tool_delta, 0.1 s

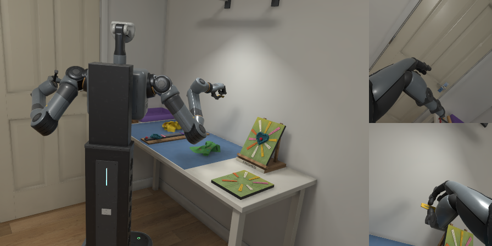R 258 325 1874, 48 75 45, 70 -64 31, 1, tips 17 33 108, 25 56 110, 6 45 64, -14 42 57. L -726 302 1857, 42 12 90, 89 11 -44, 96, tips 17 13 122, 29 -106 123, 6 -107 125, -18 -107 121. Camera 683, 2 27 96, 100 -8 0

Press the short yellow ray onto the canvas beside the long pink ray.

R430528492497488493499t501506498i500493496m500500500r500500500 L500500500
